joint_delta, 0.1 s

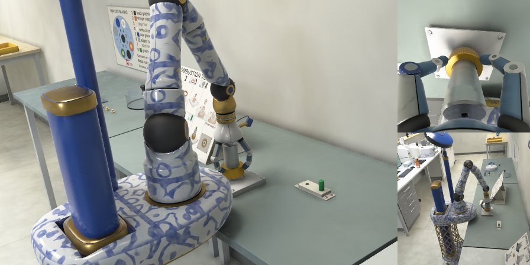R joints -48 22 -25 138 23 23 121, 339 135 62, 1 0 -100, -44 -90 -1, 65, tips 0 -41 143, 37 20 144, -33 21 143. Torso joints 586. Base. Camera -465 -1018 715, 49 80 -35, 82 -55 -12

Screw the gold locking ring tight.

R457507452501543507639485t500520493i476484490m521486492 B500500500
